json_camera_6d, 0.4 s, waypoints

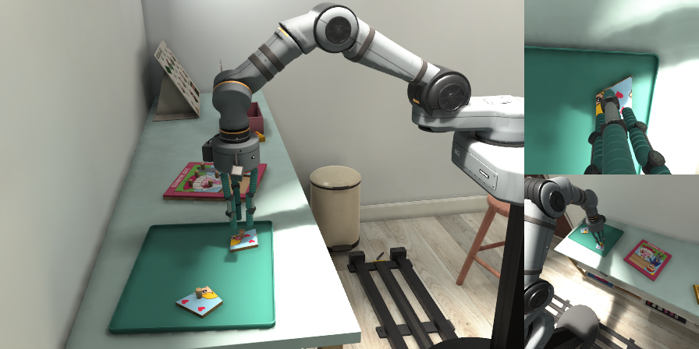R -49 100 1219, 4 89 45, 69 -35 63, 27. Base. Camera 614, -5 -92 -38
{"arm": {"position": [-0.049, 0.100, 1.219], "rotation": [-0.719, -0.289, 0.632, 0.694, -0.346, 0.632], "gripper": 0.027}, "base": [0.000, 0.000, 0.000]}

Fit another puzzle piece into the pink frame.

{"arm": {"position": [-0.046, 0.125, 1.229], "rotation": [-0.719, -0.282, 0.635, 0.693, -0.350, 0.630], "gripper": 0.027}, "base": [0.000, 0.000, 0.000]}
